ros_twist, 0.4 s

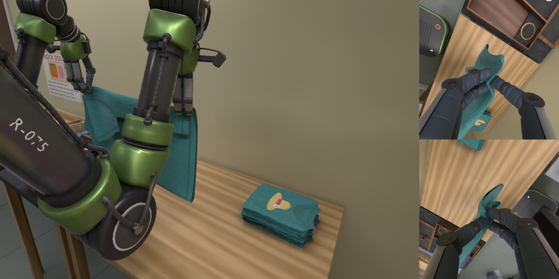R 532 -180 407, 15 10 -98, -84 -52 -18, 0, tips 0 -7 145, 12 5 147, -12 4 147. L 545 191 407, 16 6 -98, 91 36 17, 0, tips 0 9 145, 12 -3 146, -12 -4 146. Base. Camera 90 -502 557, 80 46 -38, 51 -86 3

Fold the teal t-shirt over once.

right_twist: {linear: {x: -0.036, y: 0.000, z: -0.009}, angular: {x: -0.01, y: -0.01, z: 0.05}}
right_gripper: {position: 0.000}
right_thumb: {thumb_x: 0.000, thumb_y: 0.000, thumb_z: 0.000}
right_index: {index_x: 0.000, index_y: 0.000, index_z: 0.000}
right_middle: {middle_x: 0.000, middle_y: 0.000, middle_z: 0.000}
left_twist: {linear: {x: -0.036, y: 0.000, z: -0.007}, angular: {x: 0.00, y: 0.00, z: 0.05}}
left_gripper: {position: 0.000}
left_thumb: {thumb_x: 0.000, thumb_y: 0.000, thumb_z: 0.000}
left_index: {index_x: 0.000, index_y: 0.000, index_z: 0.000}
left_middle: {middle_x: 0.000, middle_y: 0.000, middle_z: 0.000}
cmd_vel: {linear: {x: 0.000, y: 0.000}, angular: {z: 0.000}}
